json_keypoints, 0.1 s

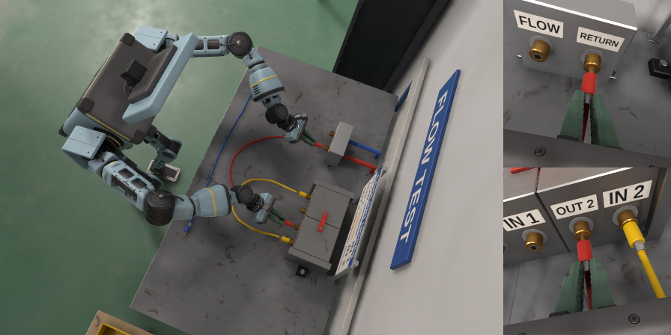R 783 -171 68, 83 0 -56, 0 -100 0, 10. L 784 199 68, 83 0 -56, 0 -100 0, 10. Base. Camera 774 -671 1737, -10 37 -93, 93 37 5
{"right": {"points": [683.6, -171.1, 135.1, 783.0, -156.0, 68.0, 783.1, -185.8, 68.0]}, "left": {"points": [684.1, 198.3, 135.0, 783.6, 183.7, 67.8, 783.5, 213.5, 67.7]}, "base": [0.0, 0.0, 0.000]}

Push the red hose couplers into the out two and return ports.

{"right": {"points": [687.1, -171.7, 134.5, 786.7, -161.5, 67.6, 786.8, -181.5, 67.6]}, "left": {"points": [687.9, 198.8, 134.3, 787.5, 189.1, 67.3, 787.4, 209.1, 67.3]}, "base": [0.1, -0.1, 0.000]}
